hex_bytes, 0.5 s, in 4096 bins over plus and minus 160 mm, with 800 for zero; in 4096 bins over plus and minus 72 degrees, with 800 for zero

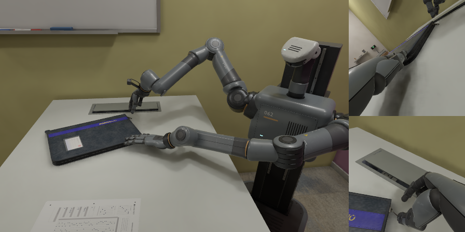R -209 550 1099, -30 93 -23, -27 15 95, 13, tips 17 26 124, 25 66 125, 6 44 74, -13 40 67. L -104 625 825, -36 93 12, 87 38 -32, 30, tips 58 -103 74, 34 -145 95, 6 -155 99, -22 -144 97. Camera 1349, 1 47 88, 100 -2 0

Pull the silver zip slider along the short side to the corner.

83A7959077B28177F9D798007F18007FF8177FF8008008008008008008027FF800800800801BB580080080080082281480081A80C800800800
